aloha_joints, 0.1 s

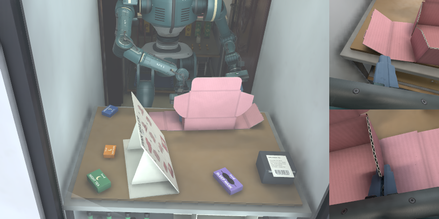R joints 69 7 -104 78 41 -66 88, 522 20 830, 49 1 -87, 0 -100 -1, 2. L joints -29 27 5 128 3 -46 16, 393 337 880, 81 11 -57, 1 -98 -19, 0. Torso joints 456. Base. Camera 1785 -224 1769, -82 10 -57, 10 99 4
[-0.513, 0.466, 0.087, 2.235, 0.045, -0.810, 0.272, 0.00, 1.206, 0.131, -1.807, 1.366, 0.718, -1.158, 1.535, 0.02, 0.456, 0.000, 0.000, 0.000]

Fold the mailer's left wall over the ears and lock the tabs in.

[-0.504, 0.467, 0.084, 2.231, 0.045, -0.817, 0.272, 0.00, 1.181, 0.127, -1.831, 1.347, 0.672, -1.132, 1.561, 0.00, 0.455, 0.000, 0.000, 0.000]
